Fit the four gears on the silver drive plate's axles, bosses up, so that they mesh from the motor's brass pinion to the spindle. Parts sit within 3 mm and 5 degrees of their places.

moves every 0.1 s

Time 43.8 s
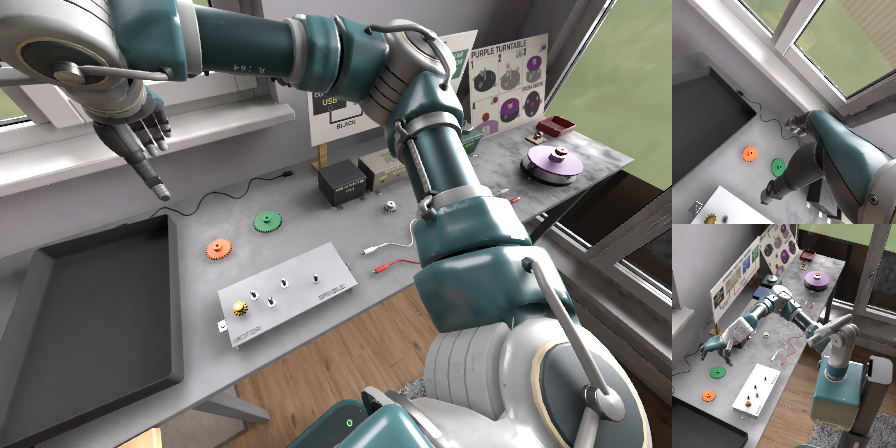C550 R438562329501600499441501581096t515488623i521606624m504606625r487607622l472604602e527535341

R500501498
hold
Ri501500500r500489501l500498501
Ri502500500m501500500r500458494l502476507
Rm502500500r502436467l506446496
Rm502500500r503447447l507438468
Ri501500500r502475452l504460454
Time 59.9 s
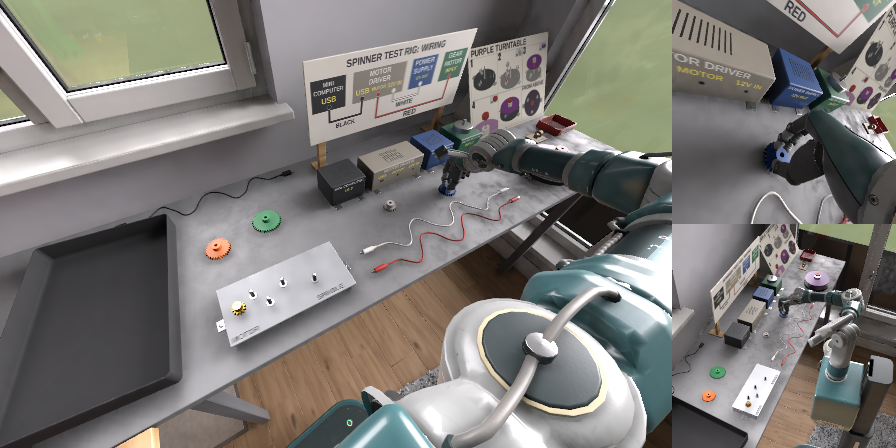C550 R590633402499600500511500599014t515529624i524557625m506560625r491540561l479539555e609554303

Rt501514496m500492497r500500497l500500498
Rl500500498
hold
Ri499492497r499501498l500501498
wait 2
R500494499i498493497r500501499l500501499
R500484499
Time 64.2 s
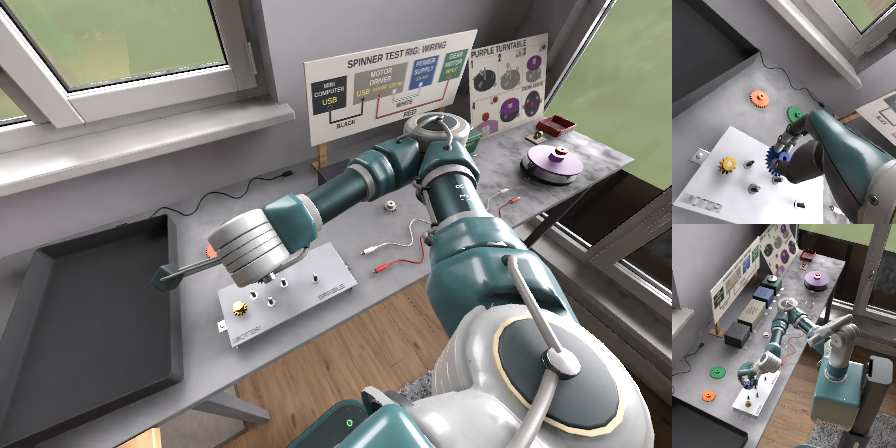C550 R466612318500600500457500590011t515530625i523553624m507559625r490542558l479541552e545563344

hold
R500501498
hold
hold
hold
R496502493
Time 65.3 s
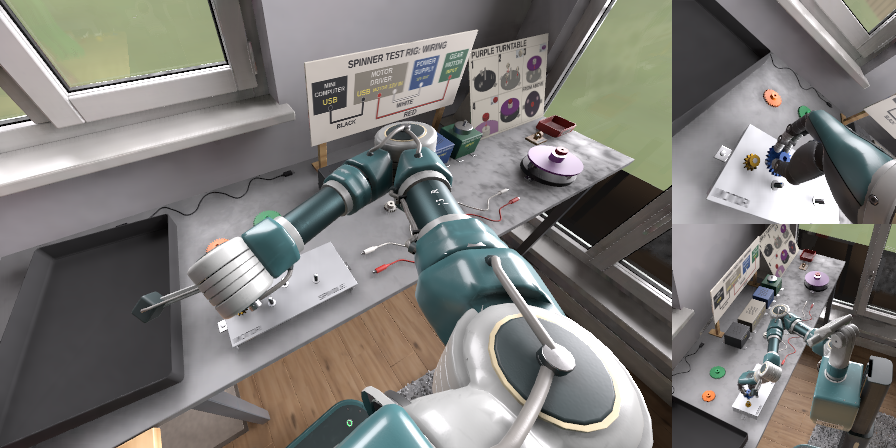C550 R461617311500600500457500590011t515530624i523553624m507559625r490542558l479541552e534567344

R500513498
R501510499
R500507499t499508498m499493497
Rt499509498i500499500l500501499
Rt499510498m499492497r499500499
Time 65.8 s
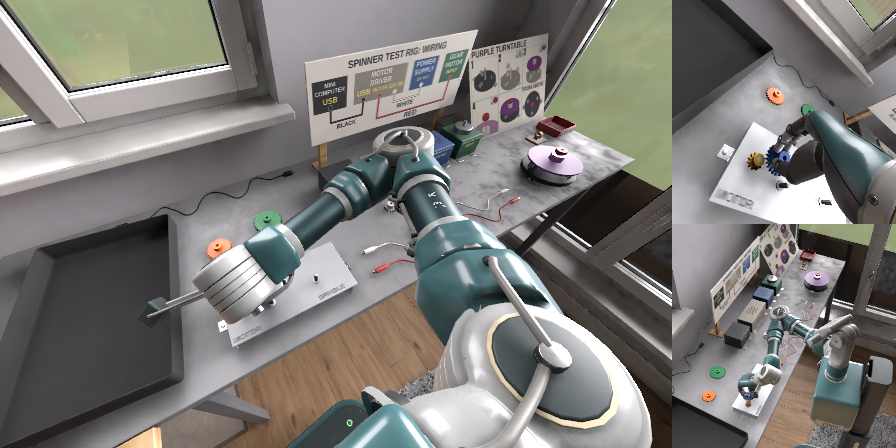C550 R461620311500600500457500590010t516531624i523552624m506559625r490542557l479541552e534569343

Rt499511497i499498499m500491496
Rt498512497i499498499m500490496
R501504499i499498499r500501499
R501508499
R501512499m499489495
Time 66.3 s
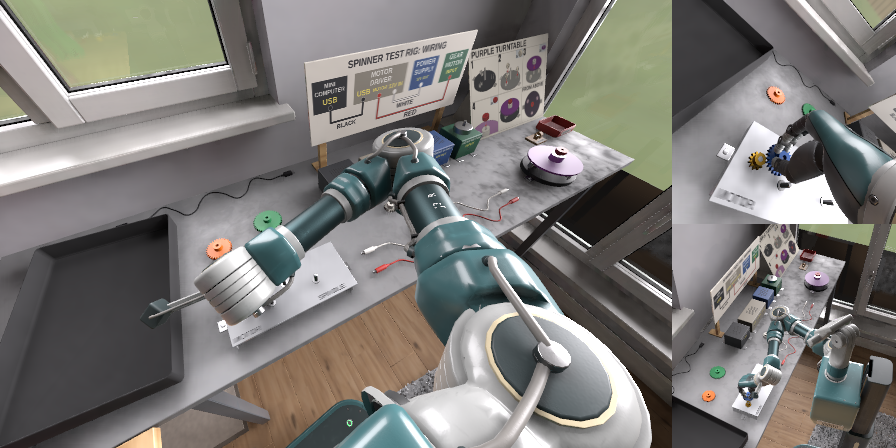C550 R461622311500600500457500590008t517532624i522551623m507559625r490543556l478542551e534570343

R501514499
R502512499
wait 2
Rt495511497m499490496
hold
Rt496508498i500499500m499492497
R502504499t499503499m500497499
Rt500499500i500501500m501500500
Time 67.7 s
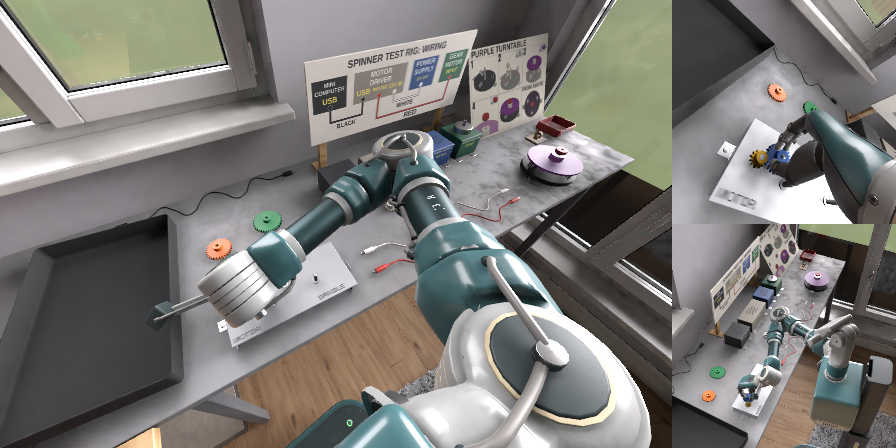C550 R461623311500600500457500590019t518527624i523557624m507564625r490543557l478541552e534571343

R503479503t497494500i501515501m499506500r500499504l501498505
R511477515500501500500t498499500i501509501r500499503l500499503
R520481529500502500500r500497504l501497504
R528489541500503500500r500498504l500499504
R531498546500503500500t500501500r500499505l501499503
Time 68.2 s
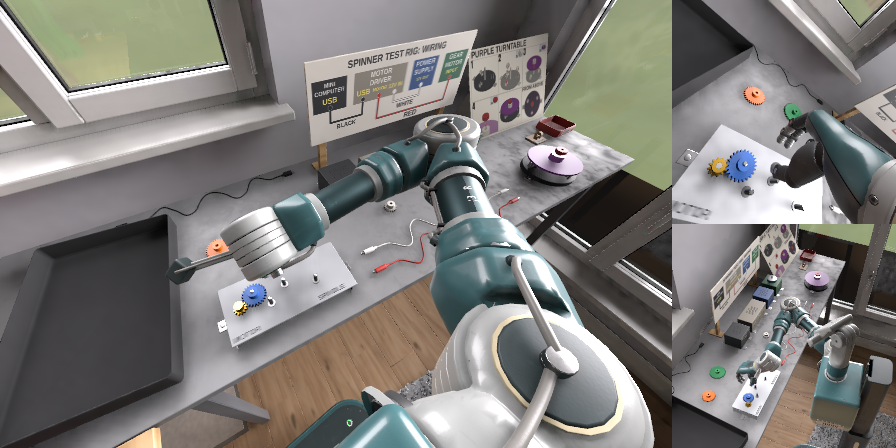C550 R470614324500600500460500591030t515524624i524569625m506569625r490540563l478539558e549564343

R532504547500503500500r500500502
R532505546501503500500r500500502l500500501
R534505545501504500500l500500501
R536504544501504500500
R538504542500503500500
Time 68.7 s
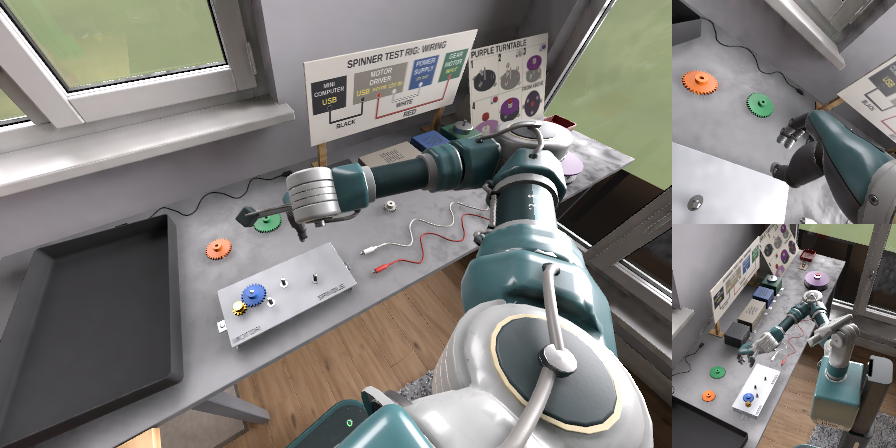C550 R486616347500600500465500594030t515524624i524569625m506569625r490540566l478539560e576561335

R540504540500503500500
R543505537
R545505535
R547505532501501500500
R548504530
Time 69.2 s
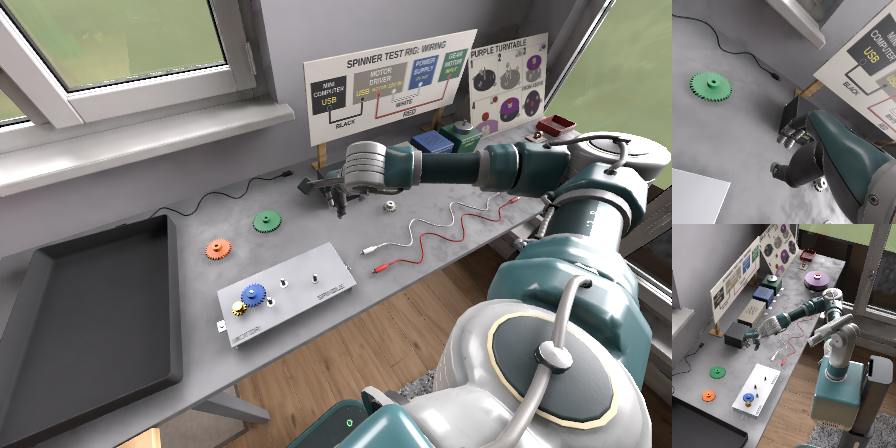C550 R508619365501600500467500595030t515524624i524569625m506569625r490540566l478539560e595559321

R549504527
R551504525
R552504524
R551505524
R547510522
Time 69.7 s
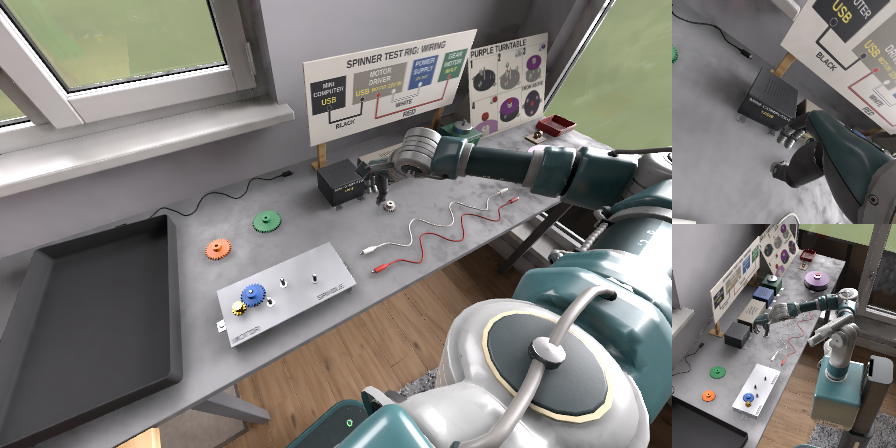C550 R533621379500600500468500595030t515524624i524569625m506569625r490540566l478539560e606556308

R541515519
R528518512
R514516505
R503511500
hold
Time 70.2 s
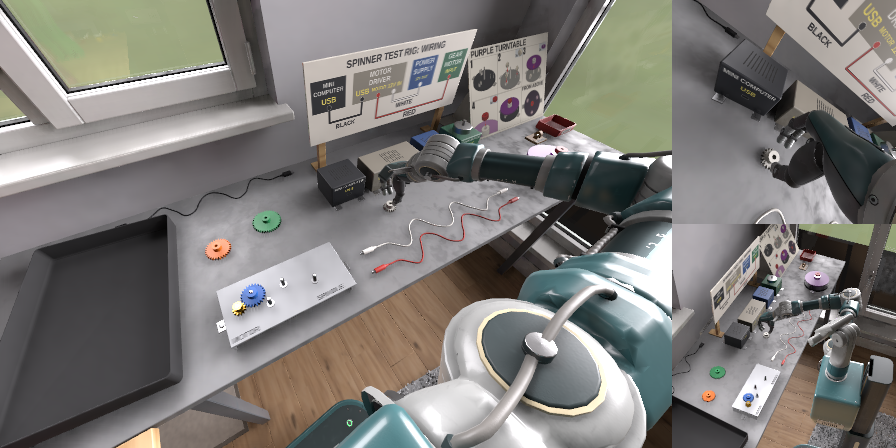C550 R543628383500600500468500595030t515524624i524569625m506569625r490540566l478539560e608554305

hold
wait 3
R499499499
hold
hold
hold
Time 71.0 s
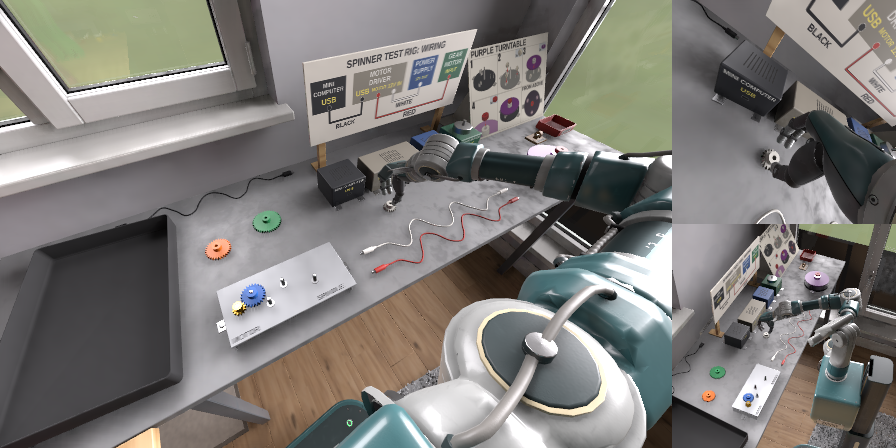C550 R543627383500600500468500595030t515524624i524569625m506569625r490540566l478539560e608554305

R501506497
R501511496
R501515497
R500515498t500502500i500498500m500497500
R500511499t500505500i500495500m500495500
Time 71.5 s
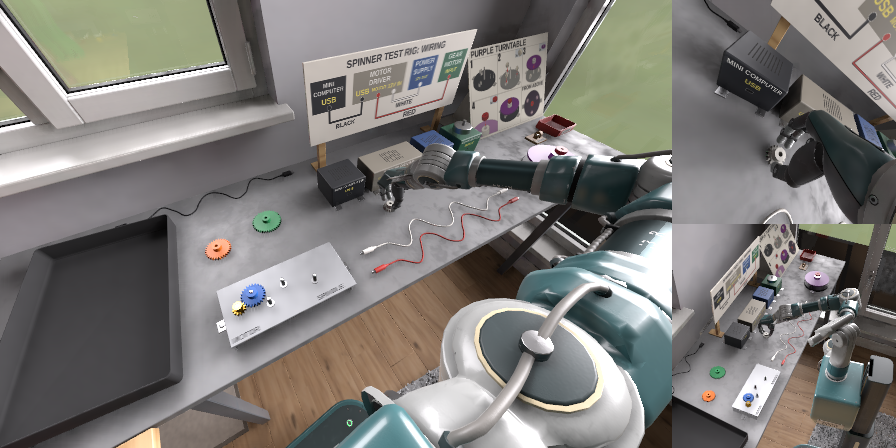C550 R543633383500600500467500595028t515525624i524568625m506568625r490540566l478539560e608555306

R500506499
Rt500504500i500495500m500495500
Rt500504500i500495500m500495500
Ri500495500m500495500
Rt499499500i500495500m501500500
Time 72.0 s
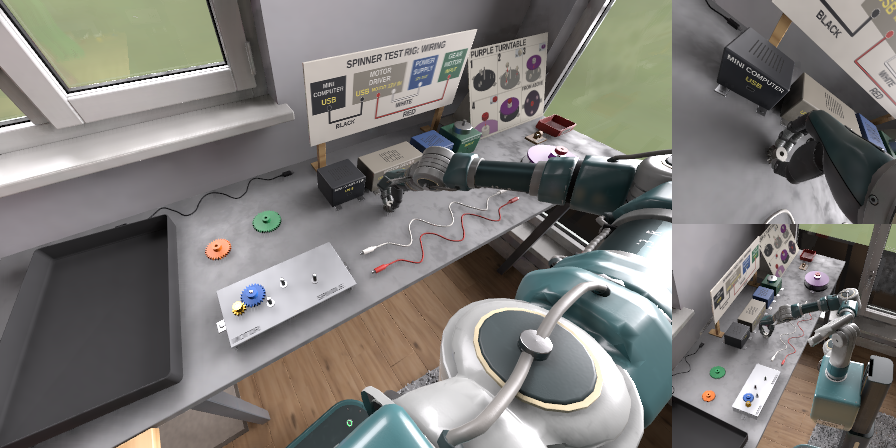C550 R543634383500600500468500595017t516530625i524561625m506562626r490540566l478539560e607555306

Ri500495500
Rt500503499i500499500m500498499
Rt501510498i499499499m499495498r500500499l500500499
Rt502514497i499497499m499493498r500500497l501500497
Rt501512497i499496498
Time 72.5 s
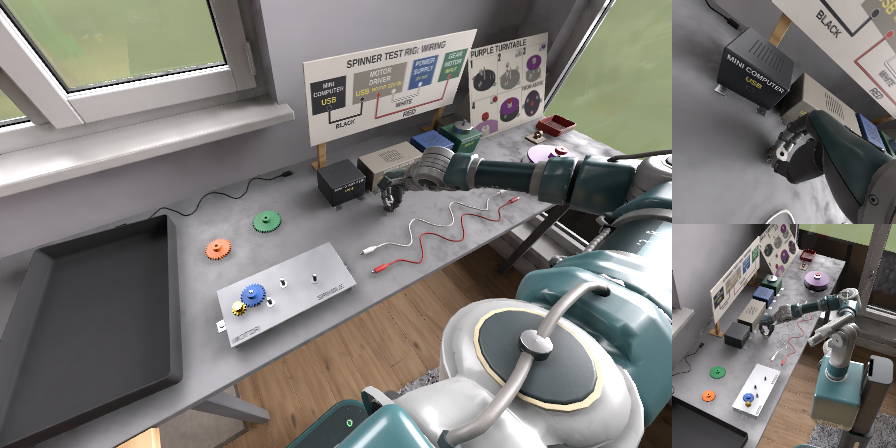C550 R543634383500600500468500595015t516531624i524560626m506561626r490540564l479539558e607555306

Ri499495498r500500497l501501497
Rr500500497l501501497
R500497498
R500489498t500511497r500500497l500500498
R498476498i499495498m500493497r500501497l500500498
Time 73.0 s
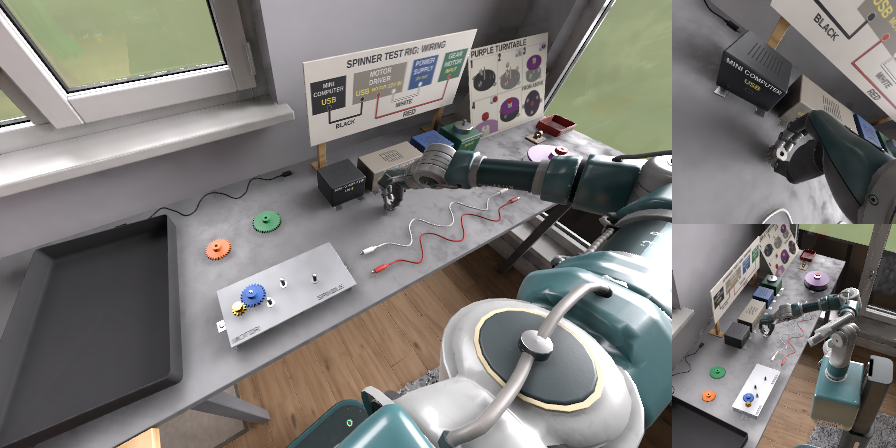C550 R543631383500600500468500595014t516531624i523560625m506561626r490540560l479540554e608555305

R496461497500498500500l500500498e508500489
R485458491500494500500i499494498r500501498l500501498e506501492
R470467482500489500500t500513496r500501498e501502499
R456481475500485500500t500514496m500492497l500501499e497501507
R449491473500482500500i499494498l500501499
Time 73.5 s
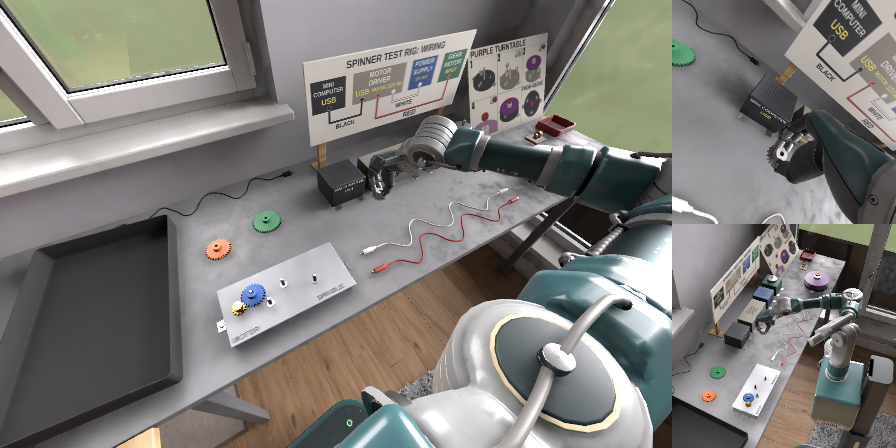C550 R531615376500600500453500588014t515531624i523559625m506561626r490541557l478541552e609555304

R449495472500480500500r499501499
R451497472500479500500l500501499
R455498470500479500500
R458498468500480501500
R462498466500480500500
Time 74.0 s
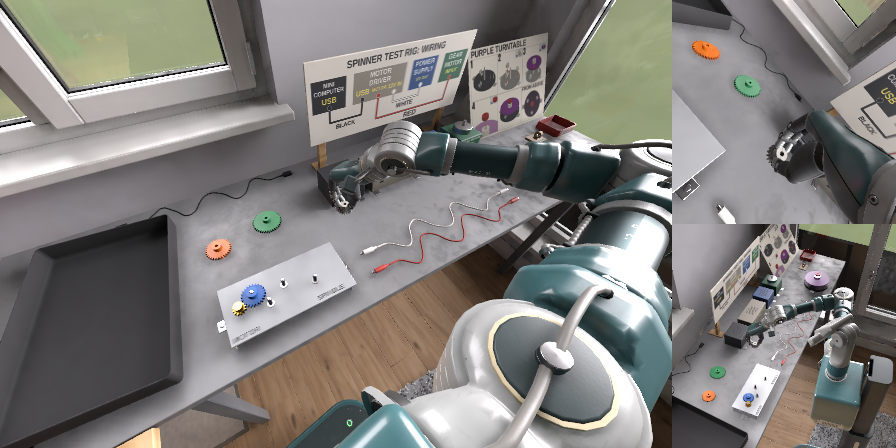C550 R508614361500600500425500566014t515531624i523559625m507561626r490542556l478542551e603556312

R464498464500480500500
R464498462500479500500
R465499459500479501500
R466499457500480500500
R466499454500480500500e483500518
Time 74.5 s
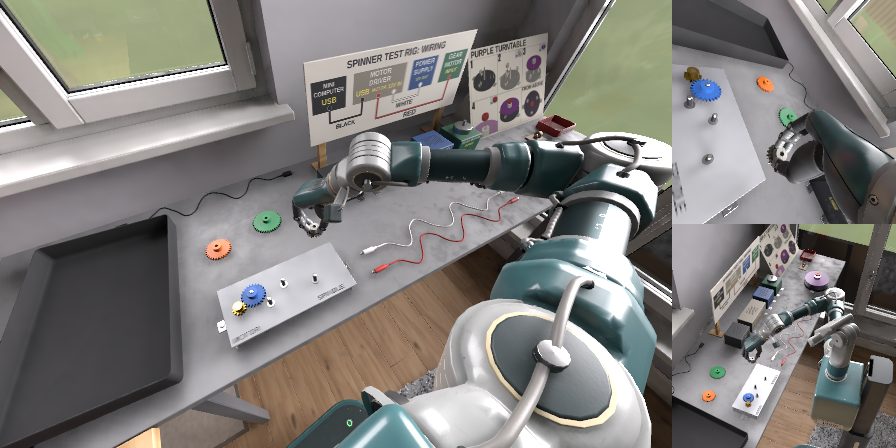C550 R491612342500600501407500536014t515531624i523559625m507561626r490542556l478542551e596558320

R466498451500481500500e479500519
R467498450500482500500e476501520
R469500449499486500500e472501521
R470500450499492500500e469501522
R475500458500496500500
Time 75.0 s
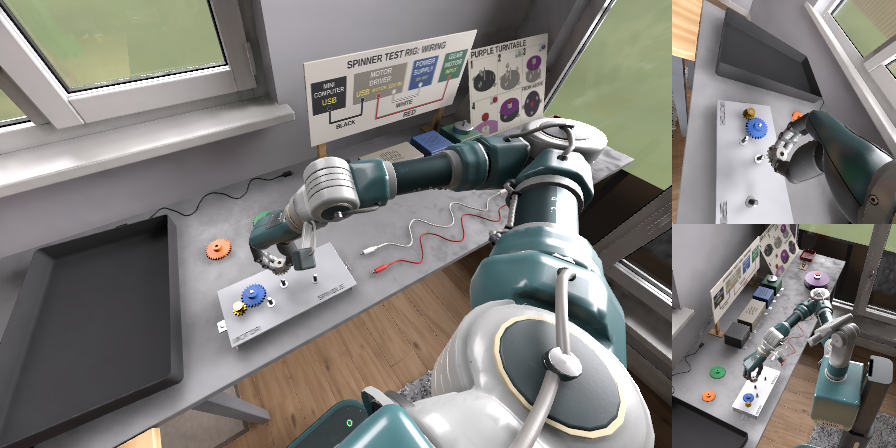C550 R476612318500600500401500513014t515531624i523559625m507561626r490542556l478542551e583559331

R483500469
R491500482
hold
hold
hold
hold
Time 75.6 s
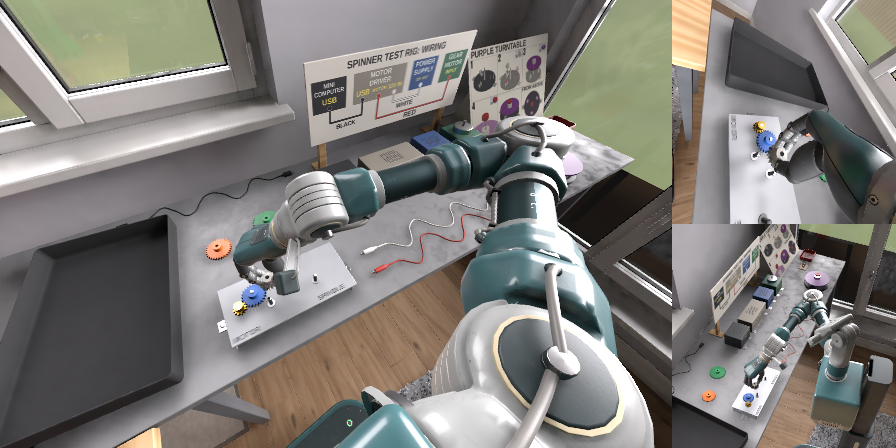C550 R473611312500600500401500512014t515531624i523559625m507561626r490542556l478542551e575560335

hold
hold
R499502498
hold
R500502498
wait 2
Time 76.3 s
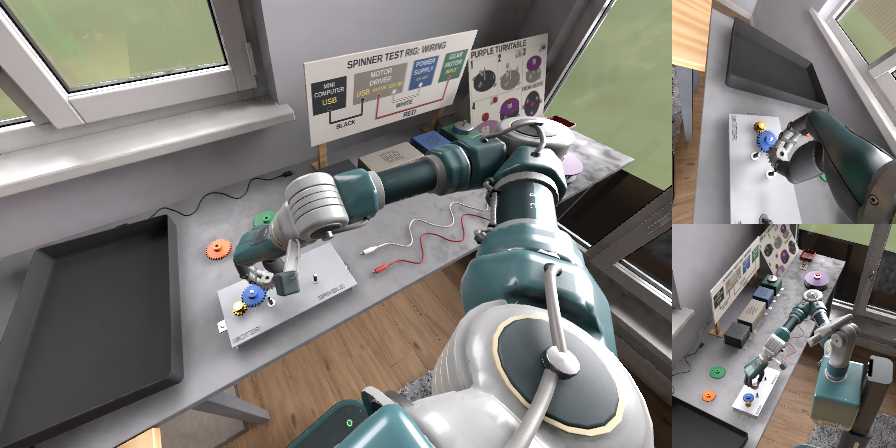C550 R473612312500600500401500512014t515531624i523559625m507561626r490542556l478542551e575561335

Rt501514496m499491496r500501499
R499501498
R499502493
R499505487500499500500
R499512485500498500500
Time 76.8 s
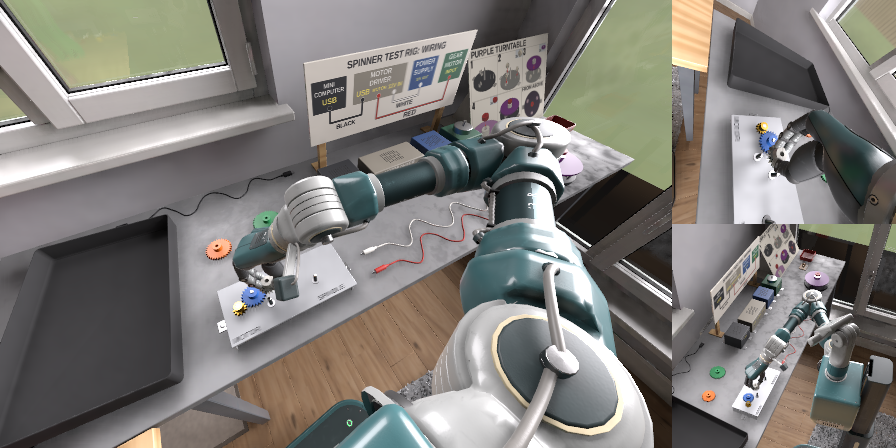C550 R472612310500600500401500512014t515531624i523559625m506561625r490543556l478542551e575561335

R499518487500498500500
R499518492
R499514496
R500511499
R500511499
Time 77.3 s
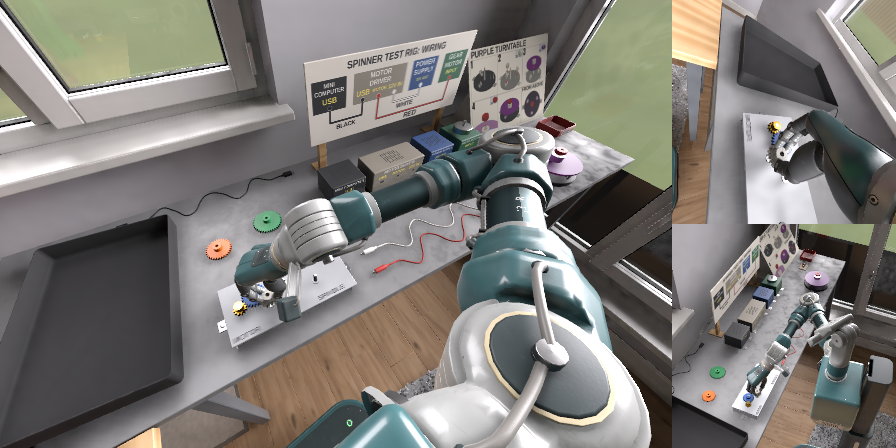C550 R472619306500600500401500510014t516531624i523559625m506561625r490543555l478542551e573565336

R500511499
R500511498
R500510498
R500509498
R500506499
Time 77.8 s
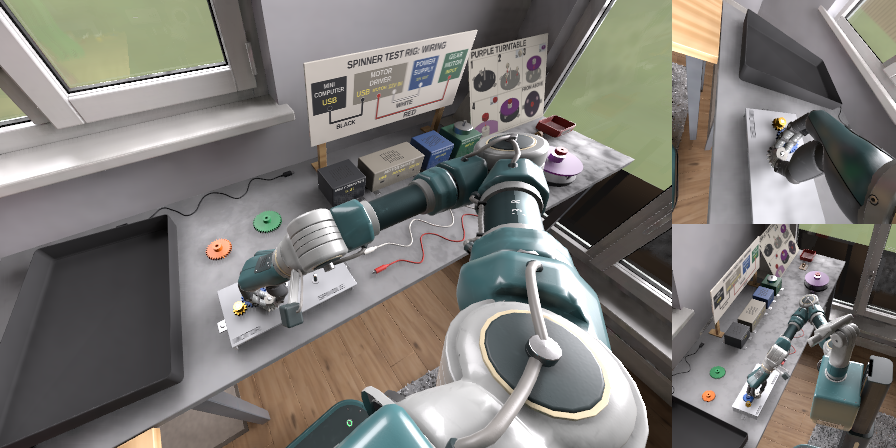C550 R472624306500600500401500510014t516531624i523559625m506560625r490543555l478542551e573567335

hold
hold
R500500499
R500497499
R500494499
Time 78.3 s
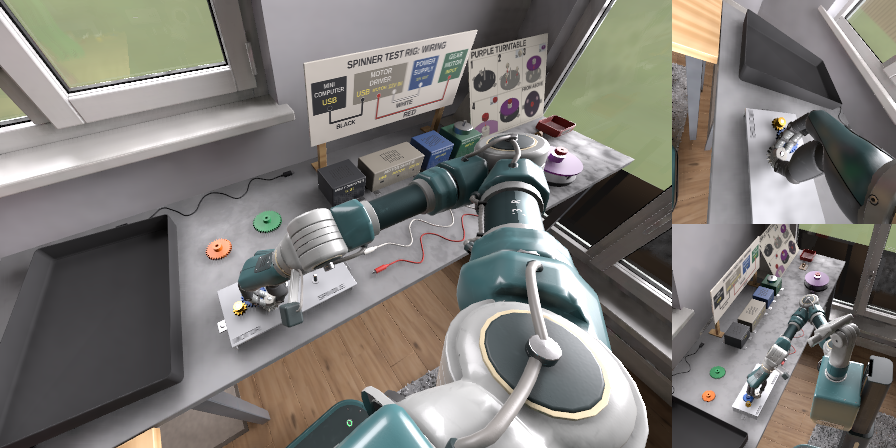C550 R472623306500600500401500510014t516531624i523559625m506560625r490543555l478542551e573567335

R500493498t499514496
R500496498
hold
hold
R500500499500502500500t500509497i500497499m500493497
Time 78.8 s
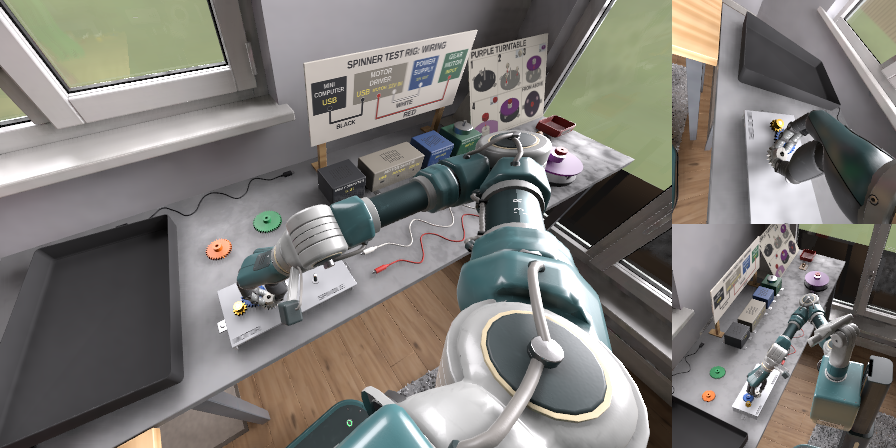C550 R472622306500600500401500510014t515531624i523559625m506561625r490543555l478542551e573566336

R499500499500505500500
R499501498500506500500
R500502498500506500500
R500504499500504500500
R500507498
